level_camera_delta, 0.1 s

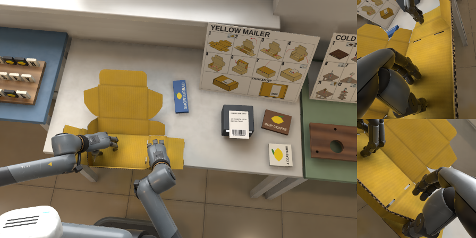R -79 1248 340, -2 99 11, -18 -11 98, 56, tips 16 10 124, 27 82 124, 6 83 125, -16 83 121. L -273 1278 378, 4 100 0, -88 4 -48, 37, tips 15 -22 123, 26 -75 125, 6 -75 124, -13 -40 67. Base. Camera 1298, 1 93 37, 100 -1 0

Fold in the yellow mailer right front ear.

R474493523498493500498t501500500i500500500m500500500r500500500 L497515497499499499506t504505502i500500500m500500500r500500500 B500500500
